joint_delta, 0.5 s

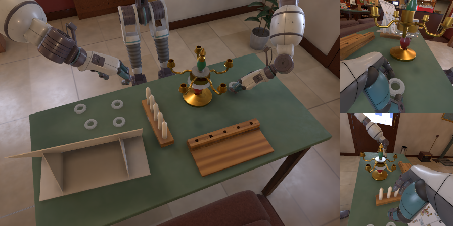R joints 112 69 -121 109 -52 45 143, 534 -264 264, -29 17 -94, 50 87 0, 53, tips 22 21 153, 34 94 155, 9 95 155. L joints 72 56 -102 76 145 -58 -66, 513 312 7, -54 -28 -79, -45 89 -1, 34, tips 24 -20 139, 23 -96 140, 8 -54 93. Torso joints 550. Base. Camera 1267 -291 941, -58 20 -79, 32 95 0

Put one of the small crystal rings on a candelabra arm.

R500500500500500500500501t500499500m500501500 L495499502500500503496481t500491498i502510496m500501496 B500500500
